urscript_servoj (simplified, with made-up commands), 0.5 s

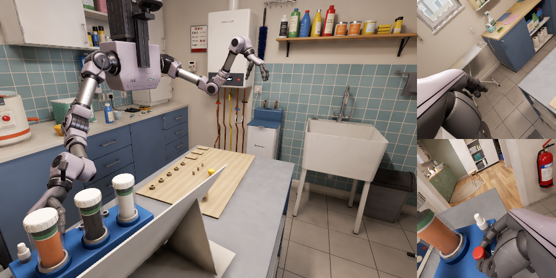R joints 13 34 59 -12 -34 137, 562 -672 60, 84 -2 -54, -16 -96 -22, 5, tips 14 34 124, 22 62 125, 5 45 63, -12 43 55, -28 40 51. L joints 57 26 95 27 -115 2, 592 424 424, 0 0 -100, -100 0 0, 96, tips 15 12 123, 26 -105 124, 5 -106 125, -16 -106 122, -40 -102 103. Torso joints 795. Base. Camera 1161 -788 496, -57 75 -33, 80 60 1
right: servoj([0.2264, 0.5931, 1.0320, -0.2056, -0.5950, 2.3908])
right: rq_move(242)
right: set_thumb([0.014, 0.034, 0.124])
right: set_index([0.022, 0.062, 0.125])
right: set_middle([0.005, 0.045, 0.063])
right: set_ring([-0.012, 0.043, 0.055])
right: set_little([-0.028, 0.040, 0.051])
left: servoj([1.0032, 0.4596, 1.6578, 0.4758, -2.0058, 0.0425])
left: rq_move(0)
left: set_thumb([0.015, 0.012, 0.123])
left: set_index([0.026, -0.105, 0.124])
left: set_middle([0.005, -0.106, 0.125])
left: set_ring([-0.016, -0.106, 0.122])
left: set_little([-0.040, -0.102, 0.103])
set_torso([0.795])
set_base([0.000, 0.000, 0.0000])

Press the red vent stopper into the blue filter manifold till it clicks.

right: servoj([0.2257, 0.5967, 1.0473, -0.1873, -0.6140, 2.3737])
right: rq_move(255)
right: set_thumb([0.018, 0.053, 0.118])
right: set_index([0.020, 0.040, 0.116])
right: set_little([-0.027, 0.040, 0.051])
left: servoj([1.0021, 0.4596, 1.6579, 0.4759, -2.0048, 0.0426])
set_base([0.000, 0.000, 0.0003])
